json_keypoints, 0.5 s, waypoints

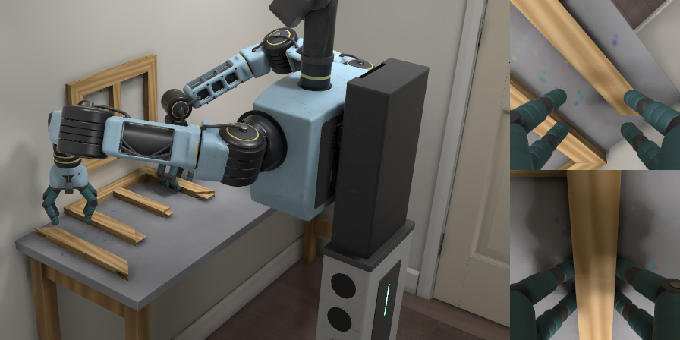R 506 -118 15, -1 0 -100, 1 -100 0, 29, tips 19 -23 130, 19 23 130, -19 23 130, -19 -23 130. L 533 231 65, 1 0 -100, 69 73 1, 53, tips 18 35 131, 19 -34 131, -19 -34 131, -19 35 131. Base. Camera -636 1265 967, 49 -75 -45, -82 -56 5
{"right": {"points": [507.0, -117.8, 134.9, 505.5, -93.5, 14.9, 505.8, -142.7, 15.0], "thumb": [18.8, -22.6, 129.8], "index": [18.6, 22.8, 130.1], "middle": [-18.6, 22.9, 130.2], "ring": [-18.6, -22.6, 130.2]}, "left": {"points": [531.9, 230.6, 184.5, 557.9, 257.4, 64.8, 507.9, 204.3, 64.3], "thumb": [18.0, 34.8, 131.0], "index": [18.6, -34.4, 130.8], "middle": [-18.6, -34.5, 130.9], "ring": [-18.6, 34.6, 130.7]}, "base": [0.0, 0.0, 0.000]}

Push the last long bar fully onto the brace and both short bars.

{"right": {"points": [507.6, -117.9, 134.3, 506.0, -100.9, 14.3, 506.3, -135.1, 14.3], "thumb": [18.8, -0.4, 121.7], "index": [18.6, -14.7, 109.3], "middle": [-18.6, -13.7, 110.9], "ring": [-18.6, 13.9, 110.8]}, "left": {"points": [541.4, 255.2, 175.0, 543.0, 292.5, 55.1, 540.2, 218.8, 54.8], "thumb": [18.1, 35.0, 131.0], "index": [18.6, -35.3, 130.8], "middle": [-18.6, -35.2, 130.9], "ring": [-18.6, 35.2, 130.7]}, "base": [0.1, 0.0, 0.000]}
